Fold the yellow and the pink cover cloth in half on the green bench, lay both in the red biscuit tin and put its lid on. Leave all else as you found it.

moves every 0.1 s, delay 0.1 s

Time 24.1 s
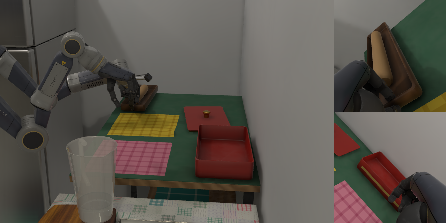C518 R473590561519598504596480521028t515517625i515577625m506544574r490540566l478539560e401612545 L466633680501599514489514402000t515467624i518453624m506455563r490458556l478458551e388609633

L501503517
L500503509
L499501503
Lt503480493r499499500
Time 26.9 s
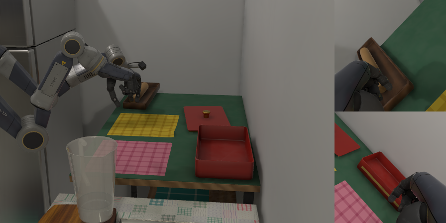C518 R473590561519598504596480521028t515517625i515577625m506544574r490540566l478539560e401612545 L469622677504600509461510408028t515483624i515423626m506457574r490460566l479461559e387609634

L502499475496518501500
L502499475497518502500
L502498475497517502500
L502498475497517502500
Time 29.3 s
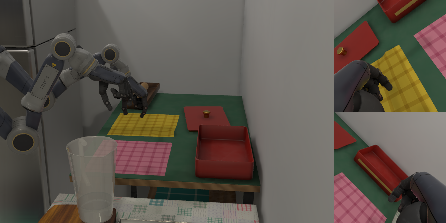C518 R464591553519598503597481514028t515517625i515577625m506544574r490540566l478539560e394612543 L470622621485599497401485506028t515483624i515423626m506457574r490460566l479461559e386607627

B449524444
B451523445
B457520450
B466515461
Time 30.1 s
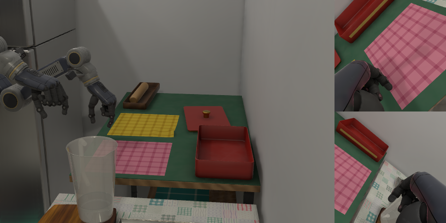C518 R424590532520598498598480491028t515517625i515577625m506544574r490540566l478539560e352612537 L446621597486599500405486528028t515483624i515423626m506457574r490460566l479461559e365607620

hold
hold
hold
hold
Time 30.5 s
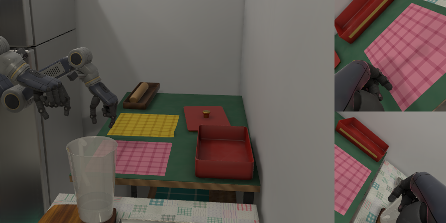C518 R425590531520598498598480492028t515517625i515577625m506544574r490540566l478539560e352612537 L447622596485599500405486528028t515483624i515423626m506457574r490460566l479461559e366607620

hold
hold
hold
hold
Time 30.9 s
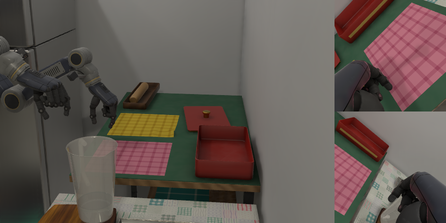C518 R425590531520598498598480492028t515517625i515577625m506544574r490540566l478539560e352612537 L447622596485599500405486528028t515483624i515423626m506457574r490460566l479461559e366607620

R501501503500499500500
R508505507500496502500e503498495
R515510513499493504500e505496490
R520515517499492505500e507495487
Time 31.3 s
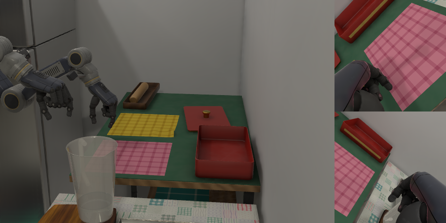C518 R428592533518598499598482496028t515517625i515577625m506544574r490540566l478539560e353611536 L447622596485599500405486528028t515483624i515423626m506457574r490460566l479461559e366607620

R523523519499491507500e507495485
R522530518500490510500e508493482
R520534514501491511500e507492480
R516538509502493511500e506493480
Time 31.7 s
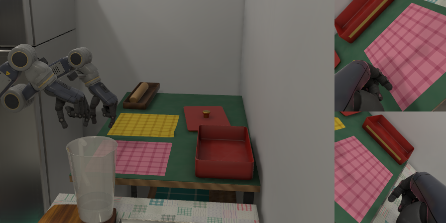C518 R437603542504600499599496510028t515517625i515577625m506544574r490540566l478539560e356609530 L447622596485599500405486528028t515483624i515423626m506457574r490460566l479461559e366607620

R511537504502496511500e505494481
R507533499502498509500e503495484
R504525497502499507500e502496488
R501515497501500504500e501497492
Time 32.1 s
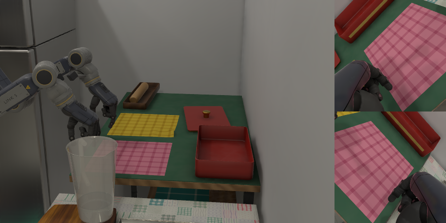C518 R442619543488599501598512516028t515517625i515577625m506544574r490540566l478539560e358606522 L447622596485599500405486528028t515483624i515423626m506457574r490460566l479461559e366607620

R499506499
R499501500501500500500
hold
R499499500500500500500
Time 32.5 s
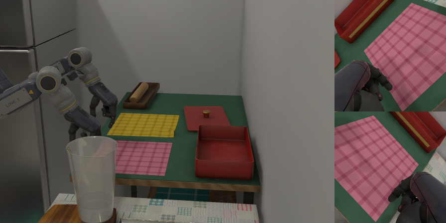C518 R442622542486599502598514516028t515517625i515577625m506544574r490540566l478539560e358605520 L447622596485599500405486528028t515483624i515423626m506457574r490460566l479461559e365607620

R499500500 L499500500
R498509501 L499509500
R498520501 L498520501
R498526501 L498526501
R499527500 L499527501
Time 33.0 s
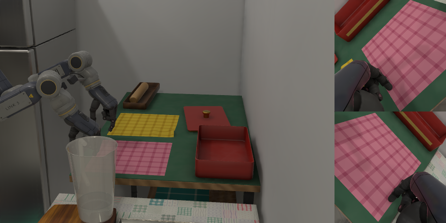C518 R441626542485599502598514516028t515517625i515577625m506544574r490540566l478539560e357607520 L447626596485599500405486528028t515483624i515423626m506457574r490460566l479461559e364609621

R499522500 L499523500
R499516500 L498517500
R499509500 L498508500
R498506500 L498506501
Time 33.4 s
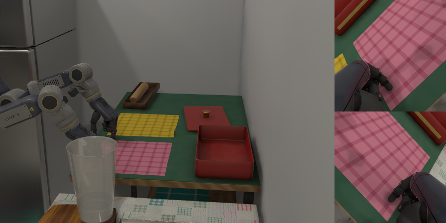C518 R442636543486599502598514516027t515517625i515576625m506544574r490540566l478539560e353611520 L447636596486599500405487528028t515483624i515424625m506457574r490460566l479461559e360612621

hold
hold
R496504500i500502501 L496504501
R493502500 L493502501
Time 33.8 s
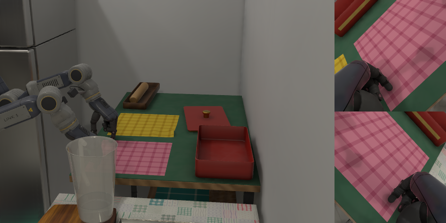C518 R442636543487599502598512516027t515517625i515575625m506544574r490540566l478539560e353611520 L447636597487599500405488528028t515483624i515424625m506457574r490460566l479461559e360612622

R491502500 L491502501
R489502501499500502500 L489503501i500502500
R488503501 L488503502
R489503501 L488503502i500507500
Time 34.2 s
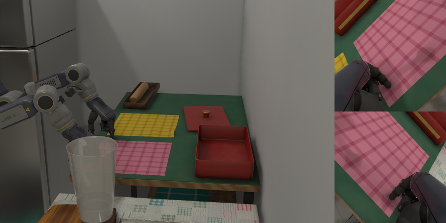C518 R439635543487599502598513516031t515517625i514582626m506544574r490540566l478539560e352612520 L444636597487599500405488528031t515483624i514417626m506457574r490460566l479461559e359614622

R489503501i501494499 L489503502i501509500
R489503501i501492499 L489503501
R489503501i501492499 L489503501i501509499
R490503500i501493500 L489503502i501509499
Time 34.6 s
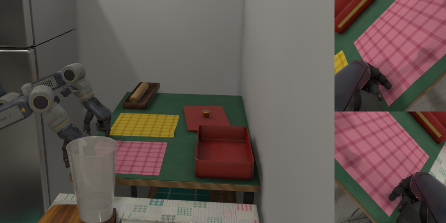C518 R435636543487599501598513516030t515517625i515579625m506544574r490540566l478539560e349615520 L441636597487599500405488528030t515483624i514420626m506457574r490460566l479461559e356616622

R490502500i501494500 L489503502i501509499
R489502501 L490502502
R489502501 L490502502
R490502501 L490502501
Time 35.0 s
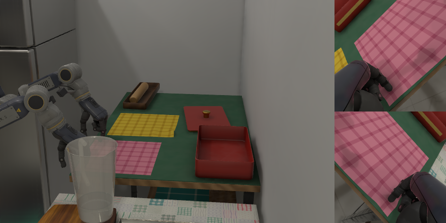C518 R432636543487599501598513516028t515517625i515576625m506544574r490540566l478539560e347616520 L437636598487599500405487528027t515483624i515425625m506457574r490460566l479461559e354618623

R490502501 L490502501
R490502500i500496500 L489502502i501503500
R490502500 L489502502
R489502501 L490502502i501502500
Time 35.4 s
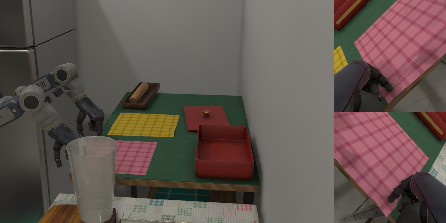C518 R429636543487599501598513516028t515517625i515576625m506544574r490540566l478539560e345618520 L434636598487599500405487528027t515483624i515425625m506457574r490460566l479461559e351619623

R489502501i500497499 L490502501i500502500
R490502500500500501500 L490501501
R493497500500500499500 L492497501500500499500
R496492500500500496500 L495493501499500496500i500503500
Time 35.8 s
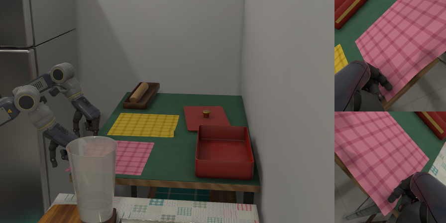C518 R425636543487599502598513516027t515517625i515575625m506544574r490540566l478539560e342620520 L430636599487599500405487528027t515483624i515425625m506457574r490460566l479461559e349621624

R498493501500500490500i500501501 L498493500498501491500i500499500
R498499501501500486500i500503501 L498499499497501486500i500497500
R497502502501500483500 L497502499496500483500
R497503502501500483500 L497502499496500483500
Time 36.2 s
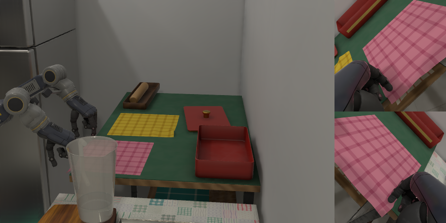C518 R425634544503600503599496516028t515517625i515576626m506544574r490540566l478539560e336624520 L430634598503600497404504529027t515483624i515424625m506457574r490460566l479461559e343625625

R497503502502500483500 L498503500496500483500
R498504501502500482500 L498504499496499483500
R499504501501500483500 L498504499495499483500
R499504501501501483500 L498504499495500483500
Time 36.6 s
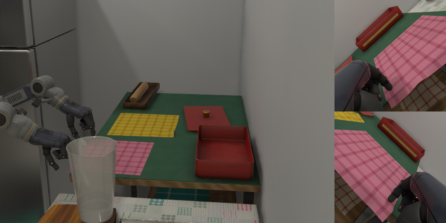C518 R425636545530595505594470515028t515517625i515576626m506544574r490540566l478539560e320630522 L431636598529595491409530527028t515483624i515424625m506457574r490460566l479461559e328630628

R498505501502500483500 L498505500495500484500
R498507500503500483500 L498506500495500484500
R499508500503500482500 L499508500495500483500
R499510501502500482500 L499510500495500483500
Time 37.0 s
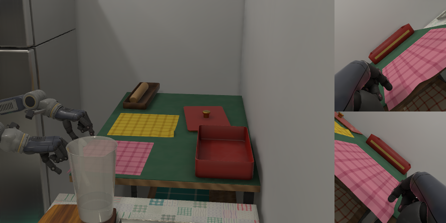C518 R426638545553584508583446514028t515517625i515576626m506544574r490540566l478539560e306632525 L431638597551584484419554524028t515483624i515423625m506457574r490460566l479461559e314632631

R502510501502500484500 L502510499495500484500
R506509500502500486500 L506509499496500487500
R513505499 L513506499497500492500
R517502499501501497500 L517501498
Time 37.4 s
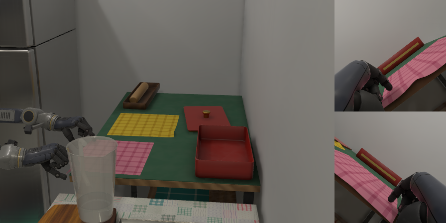C518 R429642545570571511570429512028t515517625i515576626m506544574r490540566l478539560e298632526 L433642597568571479432571521028t515483624i515423625m506457574r490460566l479461559e307632633

R511499500 L511499497
R502499500500500500500
hold
hold
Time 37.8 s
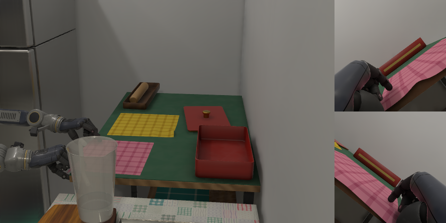C518 R433642545571570511569428511028t515517625i515576626m506544574r490540566l478539560e302632525 L438642596569570479433572520028t515483624i515423625m506457574r490460566l479461559e311632632

R499495500t500505500i500495500 L499495500t500496500i500504500
R498492500t500506500 L499491501t500495500
R497489499t500506500i500495500 L498488501i500504500
R497489499t500505500i500494500 L497489501t500496500i500504500
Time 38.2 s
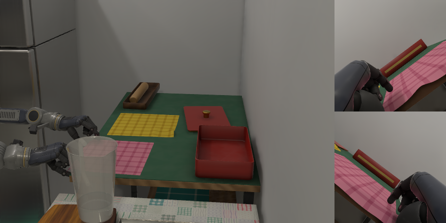C518 R432640545571570511569428511021t515521625i515572626m506543574r490540566l478539560e302632525 L437639596569570479433572520023t515479624i515427625m506457574r490460566l479461559e311632632

R497490500t500505500i500494500 L497490500t500496500i500504500
R497493500t500505500i500494500 L497493501i500504500
R497496500t500506500i500494500 L497496501t499496500i499504500
R497499500t500506500i500494500 L497499501t499496500i499504500
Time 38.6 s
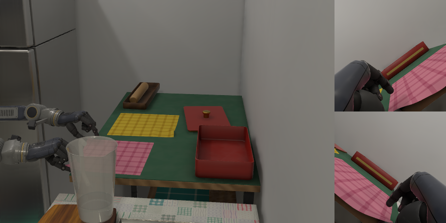C518 R431636545571570511569428511013t515527625i516566626m506543574r490540566l478539560e302632526 L436636597569570479433572520017t515475624i516431625m506457574r490460566l479461559e310632632

R497501500t499505500i500494500 L497501501t500496500i500504500
R497501500t499506500i500494500 L497502501t500496500i500505500
R497501500t500506500i501494500 L497502500t500496500i500505500
R497502500t500506500i501493500 L497501500t500496500i500505500
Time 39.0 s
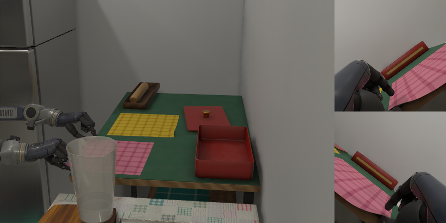C518 R430636545571570511569428511002t515534625i516559626m506543574r490540566l478539560e301632526 L435636597569570479433572520009t515471624i515436625m506457574r490460566l479461559e309632632

R497502500t500506499i501493499 L497501501t500496500i501505500
R497502499t500506500i501493499 L497501501t500496500i501505500
Rt500506500i501494499 L497501500t500496500i501505500
R498501500t500507500i500498500 L497501500t500496500i500505500
